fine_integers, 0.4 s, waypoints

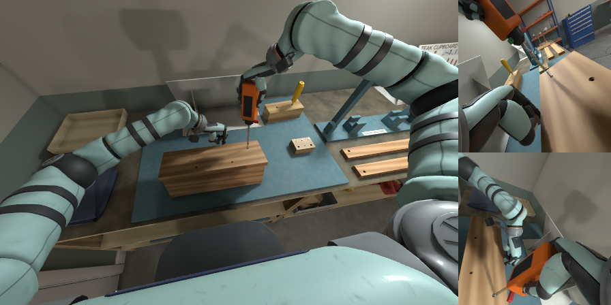R 455 -137 309, -23 10 -97, 74 66 -11, 34, tips 4 13 103, 18 59 105, 7 61 107. L 460 -56 121, -23 -20 -95, -38 92 -10, 0, tips 18 -37 68, 14 -40 104, 5 -36 63. Base. Head -10 52. Camera 102 -12 596, 55 -11 -83, -17 -98 1
45504,-13696,30917,-11997,-26302,85,3428,436,1334,10308,1764,5895,10525,698,6149,10671,45965,-5593,12094,5383,-28133,2192,0,1767,-3700,6756,1448,-4044,10439,507,-3639,6266,0,0,0,-1759,9081

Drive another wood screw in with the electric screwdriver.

45200,-13774,29393,-12011,-26213,147,1884,1716,6042,8203,1679,2827,9151,438,3620,9657,46042,-5733,12100,5408,-28112,2306,0,1867,-3799,6875,1444,-3856,10352,507,-3608,6291,4,67,-4,-1732,9071
